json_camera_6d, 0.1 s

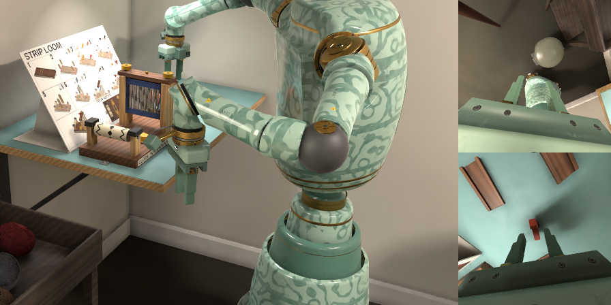R -199 -269 2238, -7 91 40, 71 -23 66, 37. L -93 85 1319, -8 91 41, -40 -40 82, 43. Base. Camera 741, 7 -91 -40
{"right": {"position": [-0.199, -0.269, 2.238], "rotation": [-0.700, -0.331, 0.633, 0.711, -0.234, 0.663], "gripper": 0.037}, "left": {"position": [-0.093, 0.085, 1.319], "rotation": [-0.912, 0.101, -0.398, -0.403, -0.401, 0.822], "gripper": 0.043}, "base": [0.000, 0.000, 0.000]}

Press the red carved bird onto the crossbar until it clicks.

{"right": {"position": [-0.202, -0.244, 2.252], "rotation": [-0.700, -0.334, 0.631, 0.710, -0.239, 0.662], "gripper": 0.037}, "left": {"position": [-0.094, 0.085, 1.319], "rotation": [-0.912, 0.101, -0.398, -0.403, -0.401, 0.822], "gripper": 0.043}, "base": [0.000, 0.000, 0.000]}
